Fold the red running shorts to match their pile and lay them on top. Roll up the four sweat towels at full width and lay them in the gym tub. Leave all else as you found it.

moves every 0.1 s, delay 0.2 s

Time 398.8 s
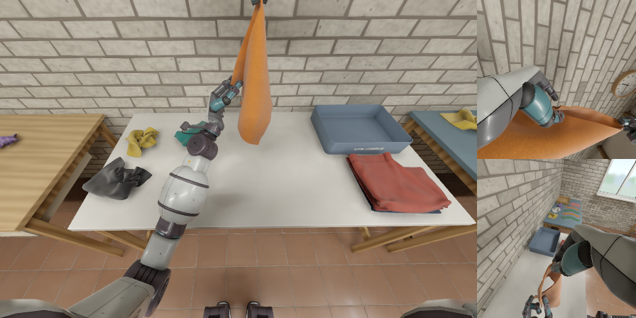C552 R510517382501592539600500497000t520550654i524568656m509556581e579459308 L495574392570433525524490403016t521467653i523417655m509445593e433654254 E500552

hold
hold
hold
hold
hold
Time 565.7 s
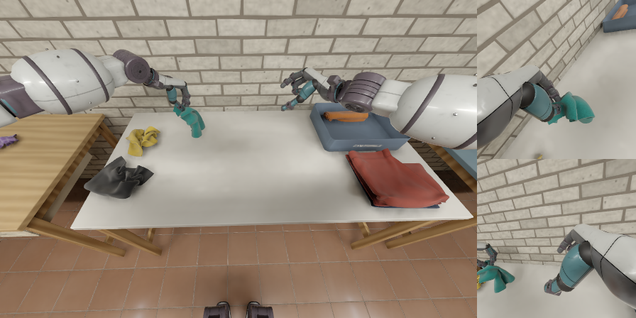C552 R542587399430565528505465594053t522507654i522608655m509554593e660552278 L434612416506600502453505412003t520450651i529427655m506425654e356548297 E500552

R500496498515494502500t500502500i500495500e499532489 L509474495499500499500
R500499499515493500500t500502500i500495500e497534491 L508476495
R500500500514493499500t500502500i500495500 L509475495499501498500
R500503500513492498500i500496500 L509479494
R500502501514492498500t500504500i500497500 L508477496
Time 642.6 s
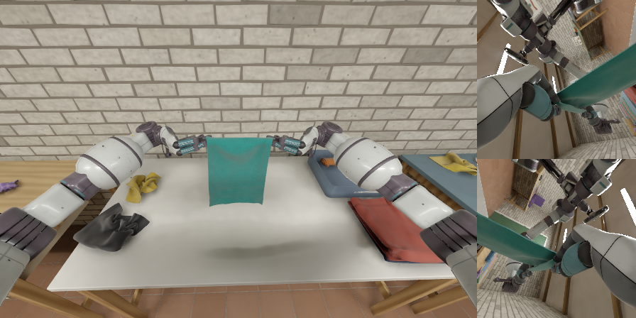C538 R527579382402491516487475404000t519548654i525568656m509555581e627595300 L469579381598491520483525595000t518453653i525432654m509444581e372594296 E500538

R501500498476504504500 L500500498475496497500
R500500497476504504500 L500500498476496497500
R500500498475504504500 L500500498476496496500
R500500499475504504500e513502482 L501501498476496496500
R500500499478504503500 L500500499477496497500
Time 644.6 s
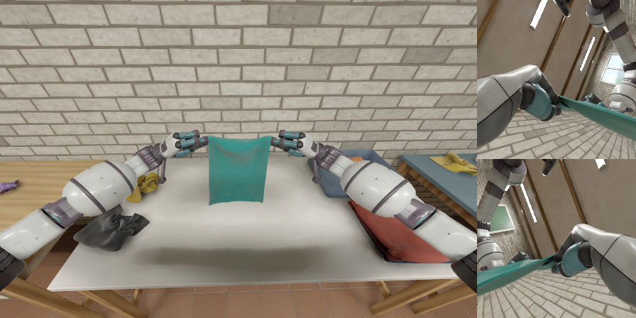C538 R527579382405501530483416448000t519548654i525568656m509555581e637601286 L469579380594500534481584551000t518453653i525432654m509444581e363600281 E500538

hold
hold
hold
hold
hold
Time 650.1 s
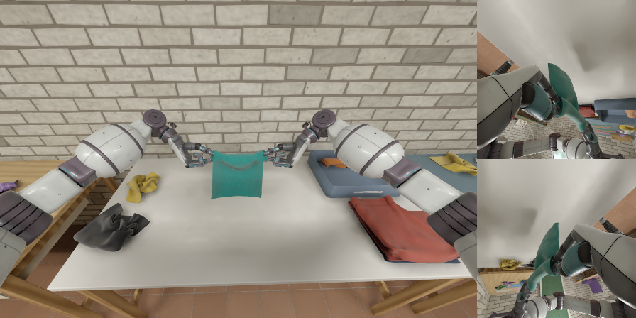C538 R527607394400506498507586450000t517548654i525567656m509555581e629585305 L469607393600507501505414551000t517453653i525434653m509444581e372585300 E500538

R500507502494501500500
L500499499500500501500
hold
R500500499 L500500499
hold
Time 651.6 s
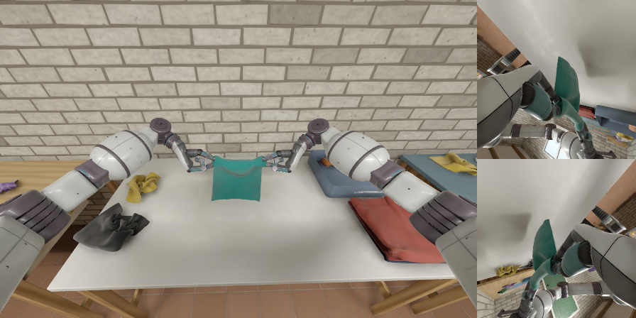C538 R527614396400507501505574433000t517548654i525567656m509555581e623589308 L469614395600508504503426567000t517453653i525434653m509444581e378588304 E500538

hold
hold
hold
hold
hold
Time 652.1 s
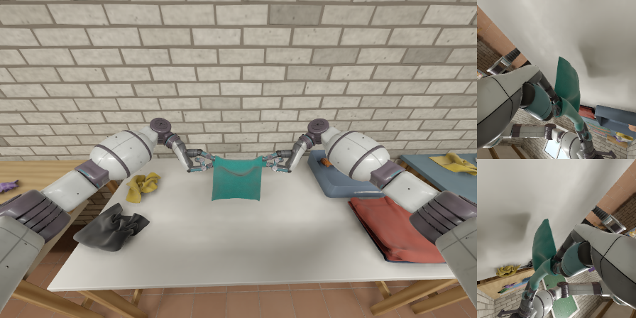C538 R527614396400507501505574433000t517548654i525567656m509555581e623589308 L469614395600508504503426567000t517453653i525434653m509444581e378588304 E500538

hold
hold
hold
hold
hold
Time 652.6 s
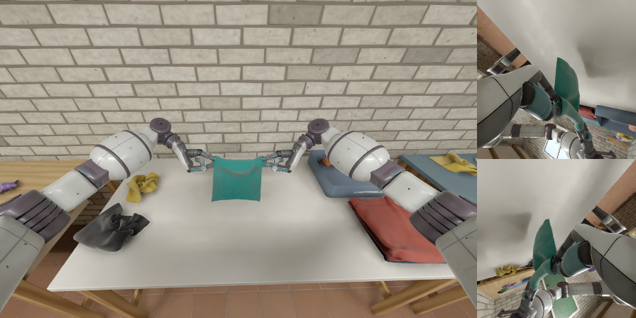C538 R527614396400507501505574433000t517548654i525567656m509555581e623589308 L469614395600508504503426567000t517453653i525434653m509444581e378588304 E500538

hold
hold
hold
hold
hold
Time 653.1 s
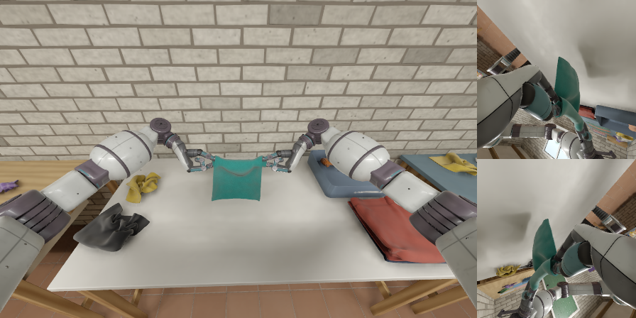C538 R527614396400507501505574433000t517548654i525567656m509555581e623589308 L469614395600508504503426567000t517453653i525434653m509444581e378588304 E500538

hold
hold
hold
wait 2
R500516502491502499500 L500515502490497500500
R499531504482504498500 L501530503481495501500
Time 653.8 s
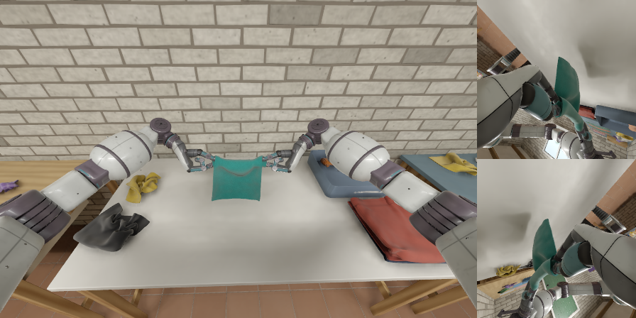C538 R527614396400507501505574433000t517548654i525567656m509555581e623589308 L469614395600508504503426567000t517453653i525434653m509444581e378588304 E500538

R499539504482504497500 L501538503482495502500
R500533503488504497500 L500533502488496503500e510506504
R500530495492503495500 L501531495492497505500e504504500
R500529487495502494500 L501530488495498506500
R500529482496502493500e509505491 L500529482496499507500
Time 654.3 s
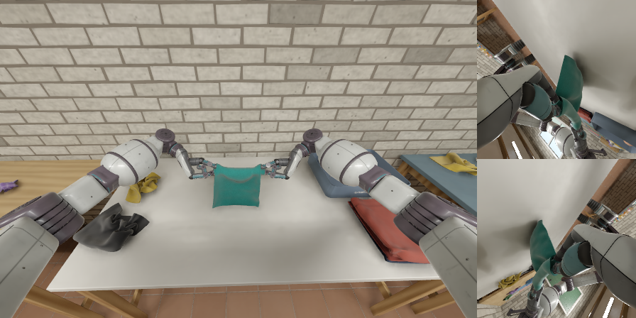C538 R527629397401511504503557418000t517548654i525567656m509555581e616593310 L469628395599511509499444583000t517453653i525434653m509444581e384593305 E500538

R500529479497502493500 L500528479497499507500
R500526478497501493500 L500527477497498507500
R500525476497501494500 L500526476497499506500
R500522476498501495500 L499522476498499505500
R500521475498500496500 L500520475498500504500
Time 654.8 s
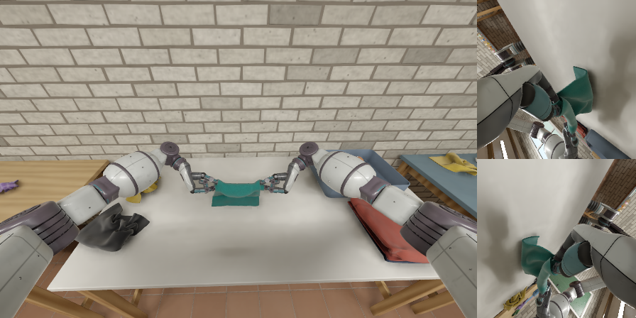C538 R527646387403525507507549413000t517548654i525567656m509555581e621597304 L469646385596525511503451587000t517453653i525433654m509444581e379598299 E500538

R500519473498500496500 L500519473498500504500
R500518472498500496500 L501518472498500504500
R501517470498500497500 L500517470498500503500e485502484
R500516469499500497500 L500516469499500503500e484500484
R500514468499500497500 L499515468499500503500
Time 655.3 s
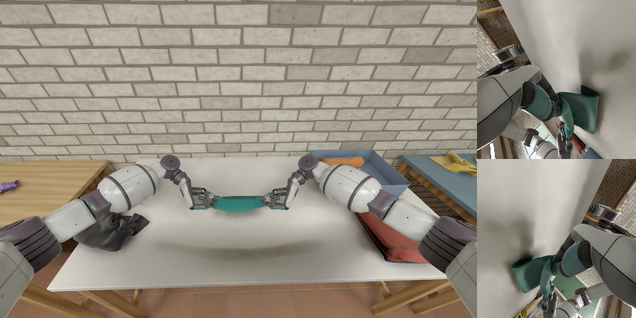C538 R527657374405532507509546412000t517548654i525567656m509555581e627600297 L470656373594532510505454589000t517453653i525433654m509444581e374600293 E500538

R500512468499500497500e515498484 L500512468499500503500
R500512468499500497500e515497484 L499511467499500503500
R500510468499500497500 L500510467499500503500
R500510467499500497500 L500510467499500503500
R501508469 L500508469
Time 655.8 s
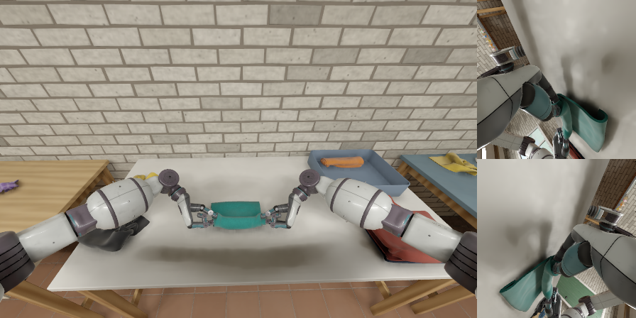C538 R527665357408537507511544411000t517548654i525567656m509555581e635600288 L470664356592537511507456590000t517453653i525433654m509444581e365601283 E500538

R501504481500499499500 L500504481500501501500
R500501493 L499501493
hold
hold
hold
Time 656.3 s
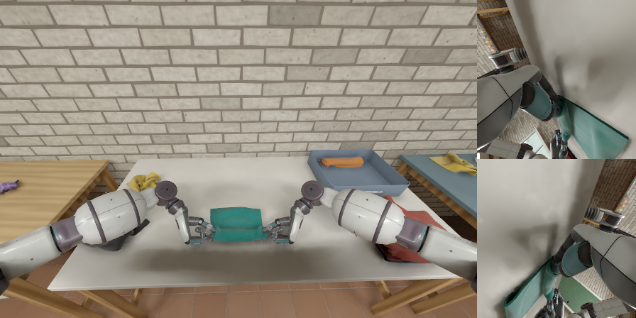C538 R528668345409540507513544411000t517548654i525567656m509555581e640600282 L471668344591540510509457590000t517453653i525433654m509444581e360600277 E500538

hold
R501494505499500501500 L500494505
R501488510 L499489511499500499500
R501485513500500502500 L499486515499500498500
R500485513500500503500 L499486514500500497500
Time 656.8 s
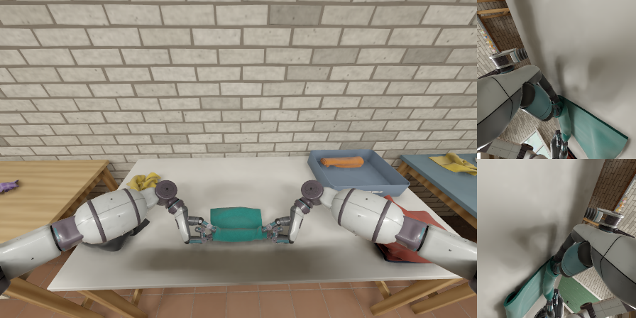C538 R528667346408540506513543411000t517548654i525567656m509555581e640600283 L471667344591540510509457590000t517453653i525433654m509444581e361600277 E500538

R500483513500500503500 L499483513501500497500
R500482514501500503500 L499482514501500497500
R501482515501500503500 L500482515501500497500
R501482515500500503500 L500482515500500497500
R501481516501500503500 L500481515500500497500
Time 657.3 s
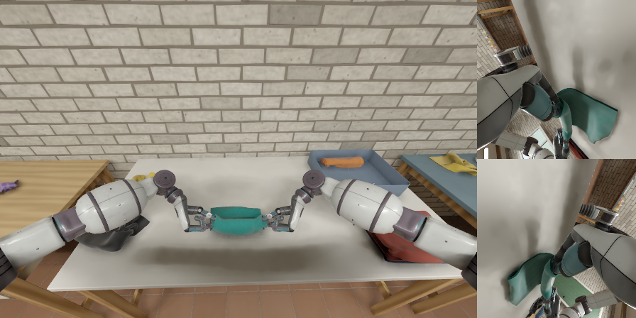C538 R528658353407536506511544411000t517548654i525567656m509555581e639598286 L470658352593536510507456590000t517453653i525433654m509444581e362599281 E500538

R501481516501500503500 L499481516501500497500
R500481515501500503500 L500481516501500497500
R500482515501500503500e497494509 L500482515501500497500
R500482516501500503500 L499482515501500497500
R500481516501500503500 L499481516501500497500e503493509
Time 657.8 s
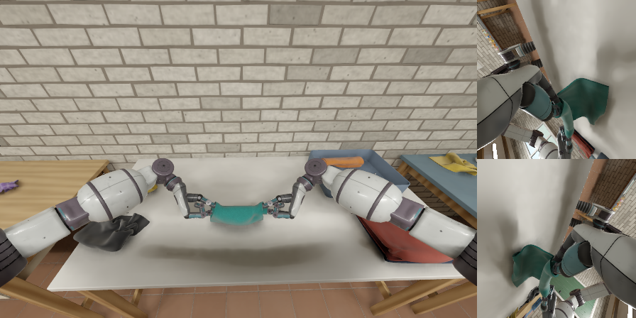C538 R528647361405530506509545411000t517548654i525567656m509555581e637597289 L470647360595530510505455589000t517453653i525433654m509444581e364597285 E500538

R500481515501500503500 L500480516501500496500
R501480516501500504500 L500481516501500496500
R501480516501500504500 L500480516501500497500
R500482516501500503500 L499481516501500497500
R500484515501500502500 L500484515
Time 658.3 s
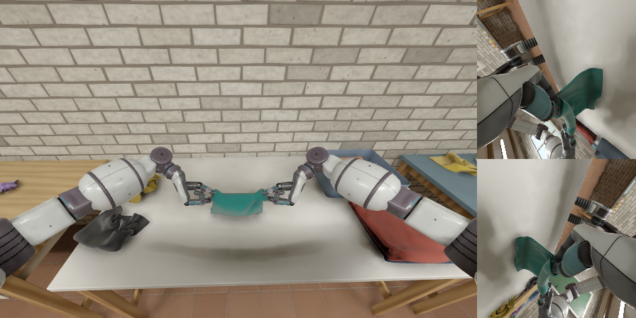C538 R528637370403525506506547412000t517548654i525567656m509555581e634594294 L470637368596524510502453588000t517453653i525433654m509444581e366594289 E500538

R500486514 L500487514501500498500
R500489512500500501500 L500489512
R500492510 L500492510
R500496506 L500495506
hold
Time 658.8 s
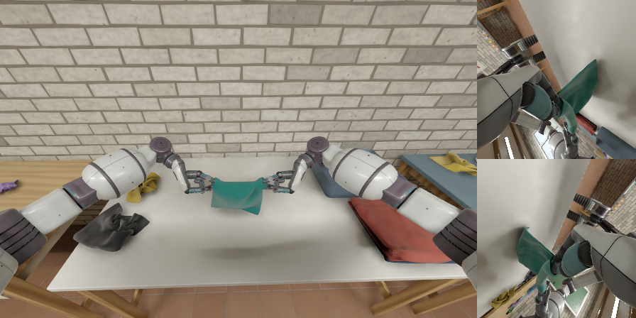C538 R527628377402521506505548413000t517548654i525567656m509555581e631592299 L470628376597520510501452587000t517453653i525433654m509444581e369593294 E500538

L500500500
hold
hold
hold
hold
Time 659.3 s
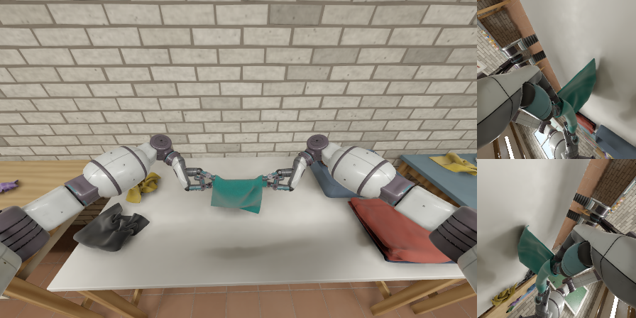C538 R527627379402521506505548413000t517548654i525567656m509555581e630592300 L470627378597520510501451587000t517453653i525433654m509444581e370592295 E500538

L500501499
hold
hold
hold
hold
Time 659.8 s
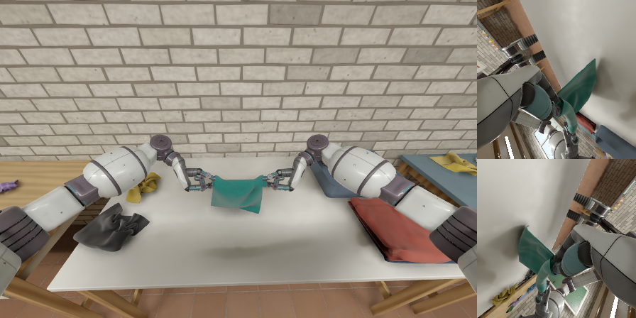C538 R527627379402521506505548413000t517548654i525567656m509555581e630592300 L470627378597520510501451587000t517453653i525433654m509444581e370592295 E500538

hold
R501492505502500500500 L499492506501500500500
R501485511503500501500 L499485512503500500500
R500484515503500501500 L499483515503501500500
R500489516503500501500 L500489516503501500500
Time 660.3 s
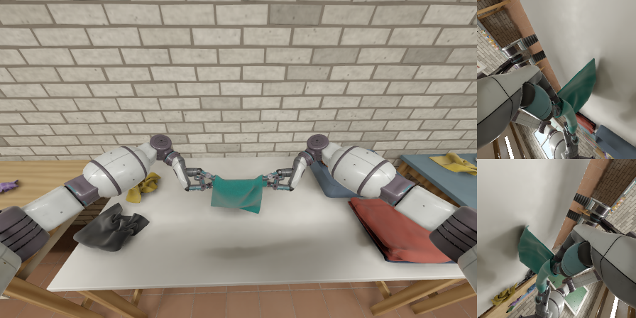C538 R527626379402521507505549413000t517548654i525567656m509555581e630591300 L469626378597520511501451587000t517453653i525433654m509444581e370592295 E500538

R500489518503500501500 L500489518503500499500
R500490520503499501500 L500490519503500499500
R500492520503499501500 L500492520503500499500
R500492521 L500493521
R500495517502501500500e491493511 L500496518502500500500
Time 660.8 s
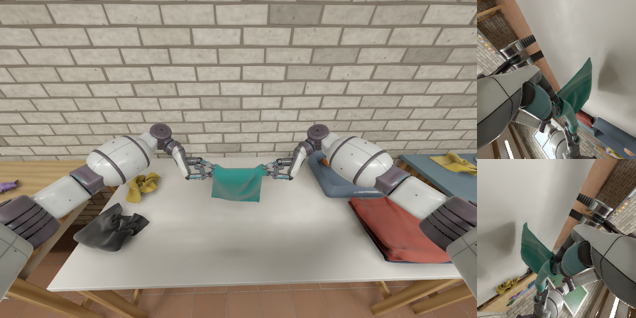C538 R527619389402518507504554416000t517548654i525567656m509555581e625589305 L469619387598519510501446584000t517453653i525433654m509444581e375589301 E500538

R500499513e493494508 L500499513
R501503506e496498504 L500502506
R500508500499500499500e498502501 L500507499499500500500
R500512492498500499500 L500512493498499501500
R500513488498501498500 L499513488498499502500
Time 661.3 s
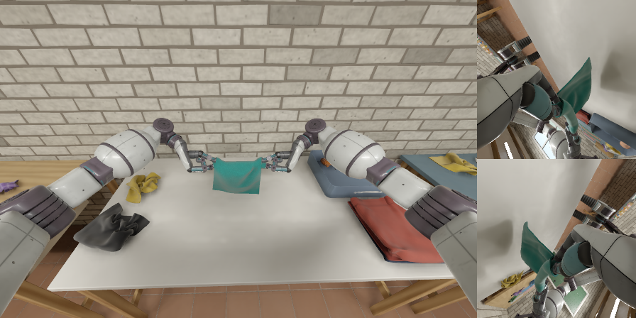C538 R527618397402517507504557418000t517548654i525567656m509555581e620587310 L469618396598518511502443582000t517453653i525433654m509444581e380587306 E500538

R500512484498501498500 L499512484498499502500e489502491
R500511482498500499500 L500511482498500501500
R500512482498500500500 L500512482498500500500
R501512483498501500500 L500512483498500500500
R501511483498500499500 L499511483498500501500
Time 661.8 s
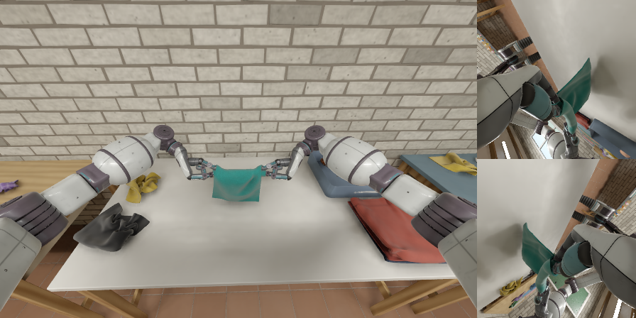C538 R527625389402520507505553415000t517548654i525567656m509555581e625590305 L469625388597521511502447585000t517453653i525433654m509444581e375590301 E500538

R500512483498500499500 L499511483498500501500
R500511483 L500511483498500501500
R500511483499500499500 L500512483
R500511483498500499500 L499512483499500501500
R500512484498500499500 L499512483499500501500
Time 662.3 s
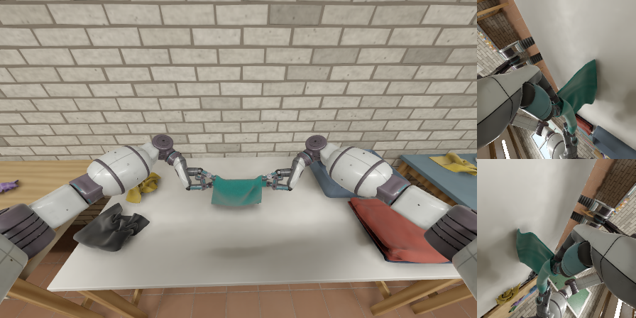C538 R527631381403522507505551414000t517548654i525567656m509555581e629593300 L469630380597522511502450586000t517453653i525433654m509444581e372593296 E500538

R501513484499500499500 L500512484499500501500
R501512484499500498500 L500512484499500501500
R500513484 L500512485499500502500
R500514485499500499500 L500514485499500502500
R500514486499500498500e506500493 L499515485499500502500
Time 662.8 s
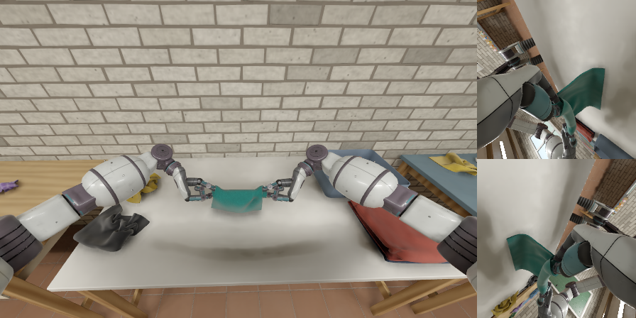C538 R528637372403524507506549413000t517548654i525567656m509555581e633595295 L470637371596524511503451587000t517453653i525433654m509444581e368595290 E500538

R500514486 L499515486499500502500
R500515486500500498500 L499515486499500502500e494500494
R501516486499500498500 L500515486499500502500
R501514487499500498500 L500514487499500502500
R500514487499500497500 L500515486499500502500
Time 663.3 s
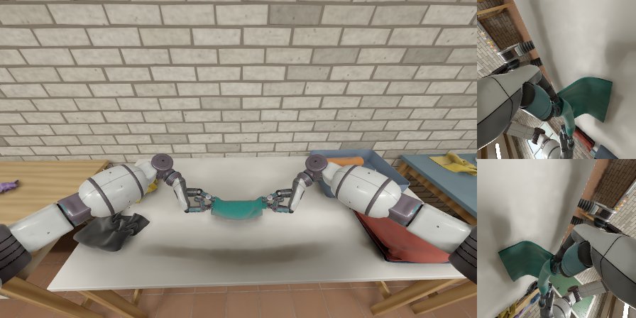C538 R528645364404527507507547412000t517548654i525567656m509555581e636596290 L470645363595528510504453588000t517453653i525433654m509444581e365596286 E500538

R500516486499500497500 L499515487500500502500
R500516487499500497500 L499515487499500503500
R500516487499500497500 L500516487499500503500
R500515488499500497500 L500516488499499503500
R501516488499500497500 L500516488499499503500
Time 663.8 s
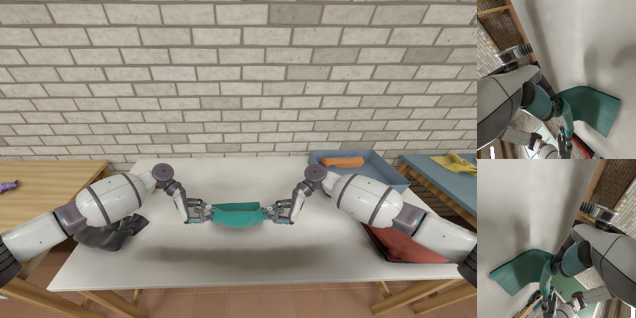C538 R528654357406532507509546411000t517548654i525567656m509555581e638598287 L470654356594532510506454589000t517453653i525433654m509444581e363598282 E500538

R500515487499500497500 L500515487499500503500
R500515486499500497500 L500515486499500503500
R500514486499500497500 L499514486499500503500
R500514486500500497500 L499514486500500503500
R500512486500500497500 L500512486500500503500
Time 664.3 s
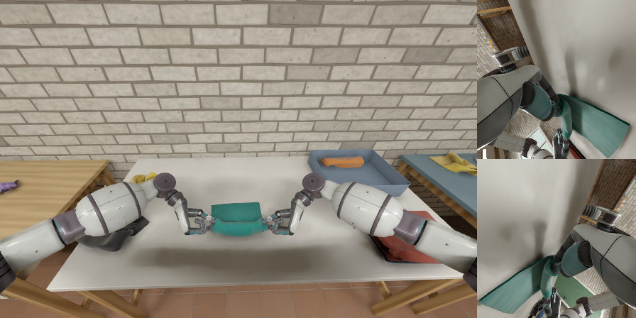C538 R528663349408538506511544411000t517548654i525567656m509555581e640600283 L470663348592538510508457590000t517453653i525433654m509444581e361600278 E500538

R500508491 L500508490
hold
hold
hold
Rt505510498i501493498m500500501
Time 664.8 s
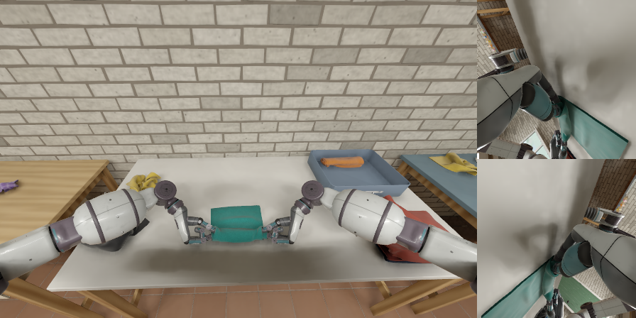C538 R528668345409540507513543411000t517548654i525567656m509555581e640600281 L470667343591541510509457590000t517453653i525433654m509444581e360600276 E500538

Rt504504499i500498499m500499505
Rt504497499i499504499m500500507
Rt504495499i499506499m500500508
Rt505494499i499506499m500500507
Rt505495500i499506500m500500505
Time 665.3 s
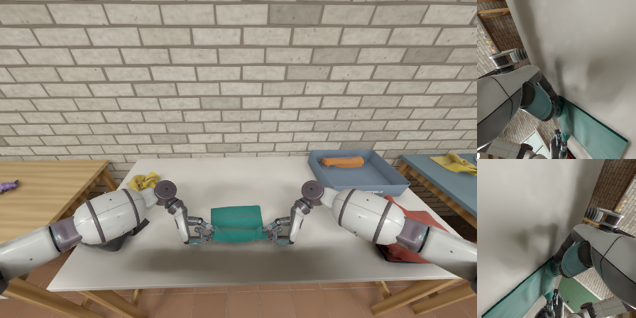C538 R528668345409540506513543411000t517547653i525569655m509555587e640600281 L470667343591541510509457590000t517453653i525433654m509444581e360600276 E500538

Rt503495500i499505500
Rt502495501i499505501
Rt500499500i500502500
Rt499504500i500497500m500500496
R501500500
R503500500m500500496
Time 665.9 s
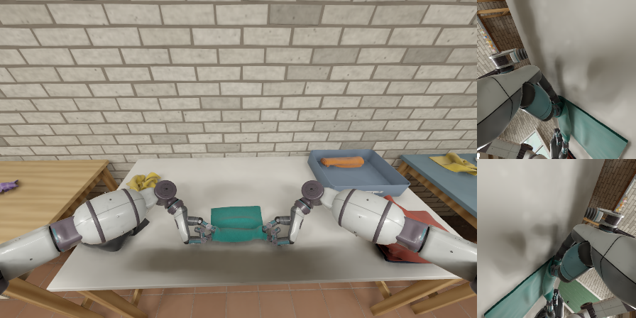C538 R528668345409540506513543411000t523544652i524572654m509555593e640600281 L470667343591541510509457590000t517453653i525433654m509444581e360600276 E500538

R505499500t499502499m500500496e503495500
R507499500t499502500m500500496
R509499500t500501500i500500501m500500496
R510499500t500499500i500501500m500500498
R511498500m500500501
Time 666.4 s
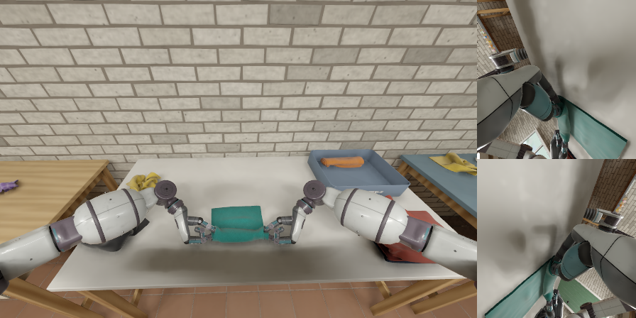C538 R530667345409540506513543411000t521547652i524570654m509555586e642599281 L470667343591541510509457590000t517453653i525433654m509444581e360600276 E500538

R512498500t500500501m500499503
R513499500m500499503
R513499500t500497501i499503501m500500506
R512499500m500500506
R510499500m500500503
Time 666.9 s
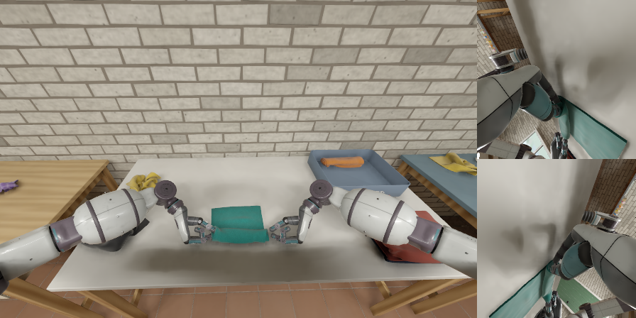C538 R537666345409540507513543411000t521546653i524571654m509554588e645597278 L470667343591541510509457590000t517453653i525433654m509444581e360600276 E500538

R507499500m500500502
hold
hold
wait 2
R502487503508496498500
R504476505517492497500
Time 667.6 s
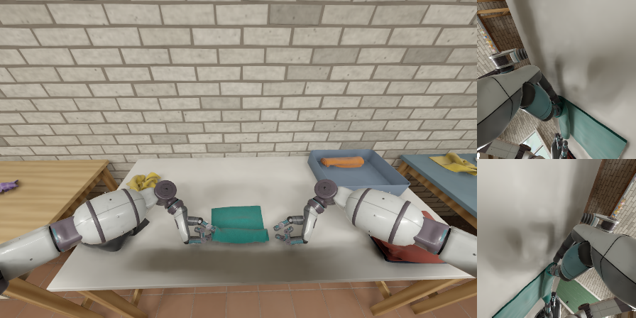C538 R540666345409540506513543411000t521544653i524573655m509554593e646596277 L470667343591541510509457590000t517453653i525433654m509444581e360600276 E500538

R503474505520491496500
R499481502520491496500
R497484503520491496500
R495487502519491496500
R492489501519491496500
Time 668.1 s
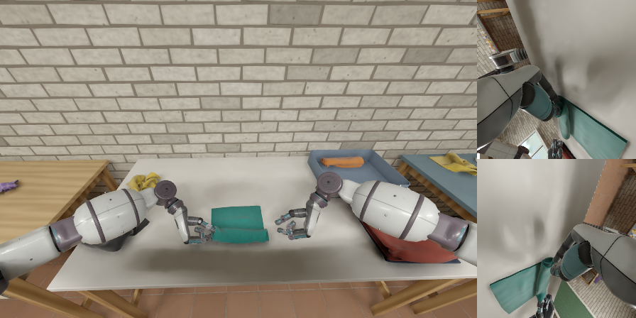C538 R541657347410543507526564428000t521543653i524573655m509554593e650589276 L470667343591541510509457590000t517453653i525433654m509444581e360600276 E500538

R489489500520492496500e505490498
R488490500520492495500
R487491501519492495500 L500500500500500501500
R486494500518492494500
R486494500519491494500
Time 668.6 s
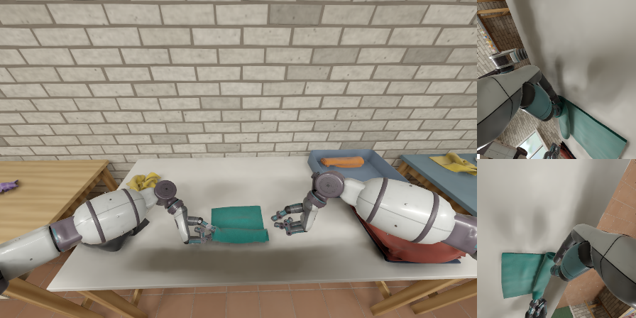C538 R537651347412547508541583462000t521543653i524573655m509554593e653585274 L470667344591541510509457590000t517453653i525433654m509444581e360600276 E500538

R486495500519490494500
R486497500518490494500
R485499500518489493500
R485500500518488493500
R484500500517488492500
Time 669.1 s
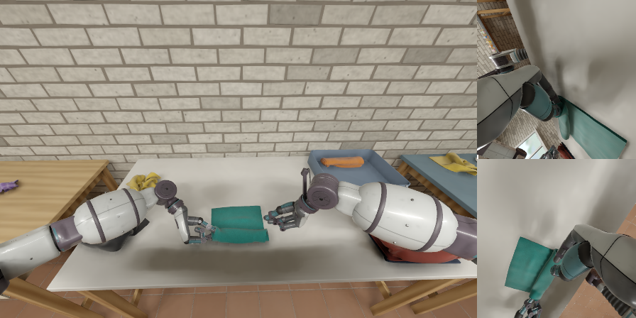C538 R529648347416554510554584504000t521543653i524573655m509554593e652586276 L470668343591541510510457590000t517453653i525433654m509444581e360600277 E500538

R483501499517488491500e492505510
R482502498517488491500
R480502498517487491500
R481504498516486490500 L500500500
R481504498515485490500
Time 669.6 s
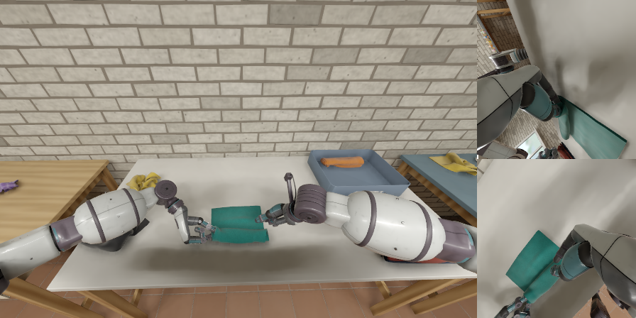C538 R521649347422562509560570540000t521543653i524573655m509554593e648588280 L470668344591541510510457590000t517453653i525433654m509444581e360600277 E500538

R482504499515485490500
R481505499515485490500e488506512
R482506498515483490500
R481506498515481489500
R482509498514479489500
